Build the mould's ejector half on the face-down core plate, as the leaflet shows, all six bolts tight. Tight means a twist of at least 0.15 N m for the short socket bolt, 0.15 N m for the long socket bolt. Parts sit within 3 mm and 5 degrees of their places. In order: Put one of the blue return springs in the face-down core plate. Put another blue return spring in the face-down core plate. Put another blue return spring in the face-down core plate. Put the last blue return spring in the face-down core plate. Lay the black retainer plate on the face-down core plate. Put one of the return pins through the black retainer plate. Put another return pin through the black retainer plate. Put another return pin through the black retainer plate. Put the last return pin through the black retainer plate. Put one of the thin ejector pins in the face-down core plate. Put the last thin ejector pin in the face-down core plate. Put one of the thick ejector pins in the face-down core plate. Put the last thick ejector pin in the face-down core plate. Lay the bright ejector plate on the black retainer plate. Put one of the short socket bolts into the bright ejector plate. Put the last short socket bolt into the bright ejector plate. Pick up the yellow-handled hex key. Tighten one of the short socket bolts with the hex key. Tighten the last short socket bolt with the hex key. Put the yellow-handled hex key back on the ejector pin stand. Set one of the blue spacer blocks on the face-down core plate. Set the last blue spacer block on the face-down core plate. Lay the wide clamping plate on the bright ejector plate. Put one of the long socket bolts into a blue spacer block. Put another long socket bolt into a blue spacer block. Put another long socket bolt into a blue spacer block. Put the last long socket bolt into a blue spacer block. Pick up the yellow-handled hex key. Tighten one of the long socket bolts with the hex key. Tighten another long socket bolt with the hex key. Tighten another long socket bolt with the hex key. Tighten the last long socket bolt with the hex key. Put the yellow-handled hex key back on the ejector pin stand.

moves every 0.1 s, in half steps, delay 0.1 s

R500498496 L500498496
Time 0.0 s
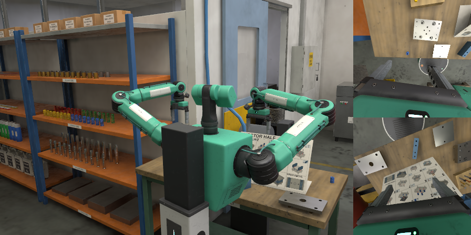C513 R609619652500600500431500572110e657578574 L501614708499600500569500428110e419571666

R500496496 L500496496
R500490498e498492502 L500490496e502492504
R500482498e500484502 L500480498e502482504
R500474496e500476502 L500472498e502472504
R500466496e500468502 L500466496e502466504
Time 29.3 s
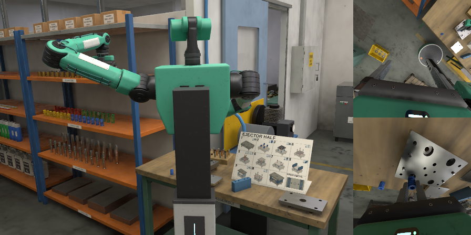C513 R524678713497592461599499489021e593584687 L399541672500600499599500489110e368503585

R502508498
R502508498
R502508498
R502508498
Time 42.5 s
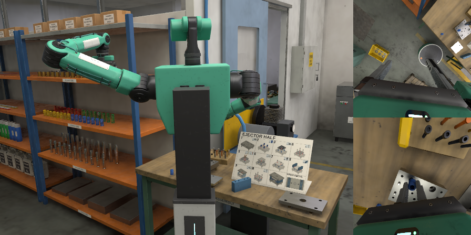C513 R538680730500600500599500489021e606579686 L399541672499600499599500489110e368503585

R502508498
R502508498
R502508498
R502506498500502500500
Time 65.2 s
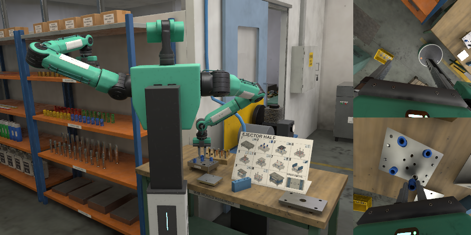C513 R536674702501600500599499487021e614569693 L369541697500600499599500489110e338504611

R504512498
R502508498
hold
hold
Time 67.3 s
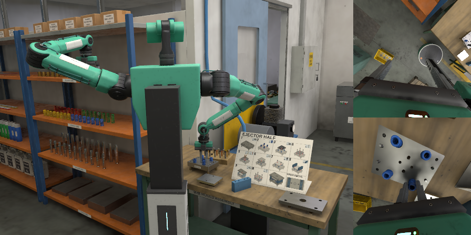C513 R538679703499600500599500487021e614573692 L369541697499600499599500489110e338504611

hold
R500490498
R500484498
R502486498
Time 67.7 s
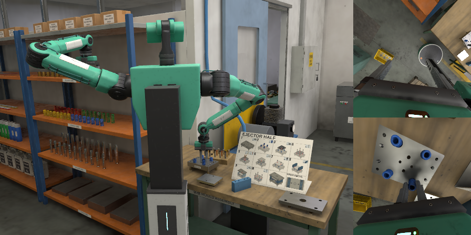C513 R537679702499600500599500487021e615572692 L369541697499600499599500489110e338504611

hold
hold
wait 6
R502500498
R502504496496500500500
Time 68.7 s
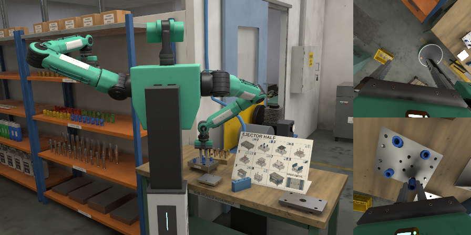C513 R538677702499600500599500487021e615571692 L369541697499600499599500489110e338504611

R500508496494500501500
R500508498
R502508498
R502508498
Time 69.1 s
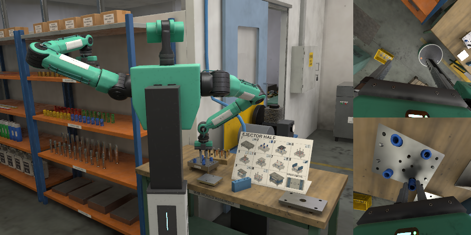C513 R537679702499600497599500487021e614572692 L369541697499600499599500489110e338504611

R502510500
R502510500
R502508498
R502508498
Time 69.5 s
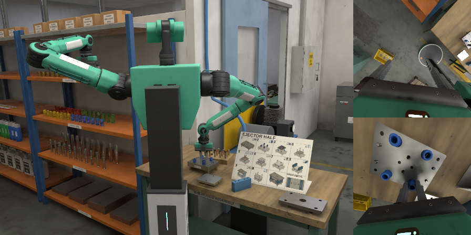C513 R538681702499600497599500487021e614574692 L369541697499600499599500489110e338504611

R500506498
hold
R502500498
hold
hold
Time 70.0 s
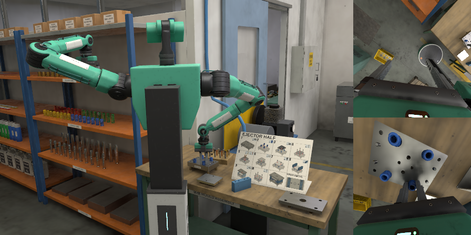C513 R537682702499600497599500487021e613575692 L369541697499600499599500489110e338504611

R502500498500500500512
hold
hold
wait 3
R502490498
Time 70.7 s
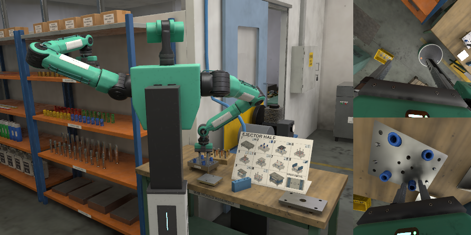C513 R537683702499600497599500487033e613575692 L369541697499600499599500489110e338504611

R502480498
R502472498e504480504
R504466500e506474503
R515454506500494500500e518464496
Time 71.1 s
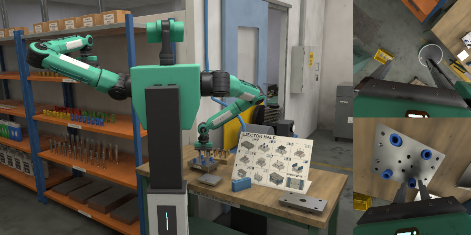C513 R537679702499600497599500487033e614572692 L369541697499600499599500489110e338504611

R532446512500488500540e529452489
R560470527502480500540e538456478
R583498539502472502540
R594514546500468502540e545490455
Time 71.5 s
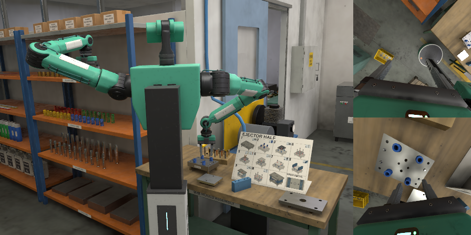C513 R544670706500600497600500496065e620564689 L369541697500600499599500489110e338504611

R596516547502468500527e539498455
R598518547502466500500e530488466
R598516547502466500500e523488473
R596516547502466500500e524504467
